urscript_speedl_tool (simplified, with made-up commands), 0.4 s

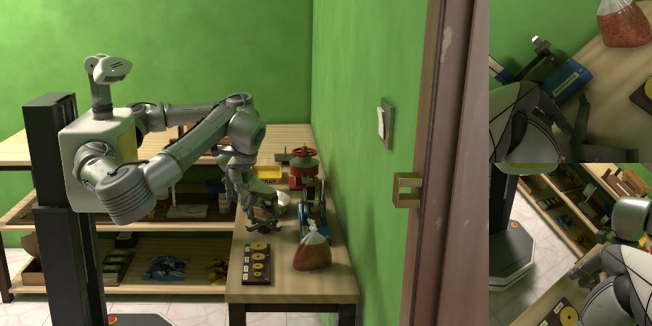R -34 557 1270, 4 98 -17, -24 17 96, 104, tips 9 -10 133, 26 112 135, 7 113 135, -11 43 72. L 44 719 1483, 0 100 0, -98 0 18, 31, tips 13 -18 134, 16 -83 135, 7 -47 80, -11 -43 72. Base. Camera 1556, -1 33 94, 100 3 0

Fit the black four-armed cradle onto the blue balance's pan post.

right: speedl(in_tool([0.000, 0.000, 0.000, 0.00, 0.00, 0.00]), a=5)
right: rq_move(0)
right: set_thumb([0.000, 0.000, 0.000])
right: set_index([0.000, 0.000, 0.000])
right: set_middle([0.000, 0.000, 0.000])
right: set_ring([0.000, 0.000, 0.000])
left: speedl(in_tool([0.001, 0.000, 0.015, 0.00, 0.00, 0.00]), a=5)
left: rq_move(185)
left: set_thumb([0.001, -0.009, 0.000])
left: set_index([0.000, 0.009, -0.001])
left: set_middle([0.000, 0.000, 0.000])
left: set_ring([0.000, 0.000, 0.000])
set_base([0.000, 0.000, 0.000])
